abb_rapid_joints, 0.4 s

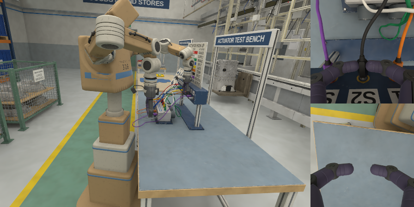R joints 121 59 -121 129 -77 10 50, 298 -359 239, 0 0 -100, -30 96 0, 24, tips 0 -21 130, 0 20 131. L joints 103 3 -120 55 -72 27 66, 495 168 218, 0 0 -100, -23 97 0, 9, tips 0 13 129, 0 -12 131. Torso joints 595. Base. Camera 401 -1104 550, -10 94 -32, 99 12 5
T_ROB_R: MoveAbsJ [121.3,58.8,-121.3,128.7,-77.1,9.5,49.5], vmax, fine, tool0;
T_ROB_R: g_MoveTo 24.3;
T_ROB_R: Set_thumb [0.0,-21.0,129.6];
T_ROB_R: Set_index [0.0,19.9,130.8];
T_ROB_L: MoveAbsJ [102.8,2.6,-120.3,54.5,-72.1,27.2,66.0], vmax, fine, tool0;
T_ROB_L: g_MoveTo 9.1;
T_ROB_L: Set_thumb [0.0,13.3,129.2];
T_ROB_L: Set_index [0.0,-12.3,130.8];
Set_torso [594.9];
Set_base [0.0,0.0,0.0];

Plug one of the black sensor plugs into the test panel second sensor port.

T_ROB_R: MoveAbsJ [121.2,58.6,-121.3,128.4,-77.0,9.6,49.3], vmax, fine, tool0;
T_ROB_R: g_MoveTo 24.2;
T_ROB_R: Set_thumb [0.0,-21.6,129.6];
T_ROB_R: Set_index [0.0,19.8,130.9];
T_ROB_L: MoveAbsJ [102.3,0.3,-123.0,49.0,-71.7,30.3,63.4], vmax, fine, tool0;
T_ROB_L: g_MoveTo 0.0;
T_ROB_L: Set_thumb [0.0,-1.7,119.2];
T_ROB_L: Set_index [0.0,10.7,115.8];
Set_base [0.0,0.1,0.0];
